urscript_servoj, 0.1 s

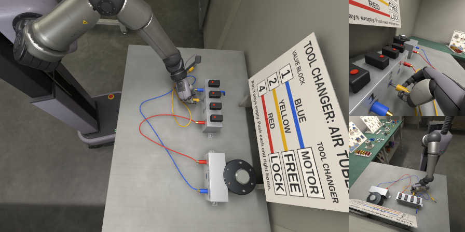R joints 129 4 -2 101 92 46 12, 540 -315 49, 55 -19 -81, -32 -95 0, 1, tips 12 29 103, 13 49 104, 6 36 54, -8 30 53. Torso joints 755. Base. Camera 342 -598 705, 14 33 -93, 97 -25 5
servoj([2.2506, 0.0743, -0.0263, 1.7669, 1.6134, 0.7990, 0.2166])
rq_move(251)
set_thumb([0.012, 0.029, 0.103])
set_index([0.013, 0.049, 0.104])
set_middle([0.006, 0.036, 0.054])
set_ring([-0.008, 0.030, 0.053])
set_torso([0.755])
set_base([0.000, 0.000, 0.0000])

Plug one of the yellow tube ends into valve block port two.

servoj([2.2325, 0.0848, -0.0230, 1.7220, 1.6273, 0.8033, 0.1816])
rq_move(255)
set_thumb([0.014, 0.043, 0.098])
set_index([0.015, 0.036, 0.099])
set_base([0.000, 0.000, -0.0002])
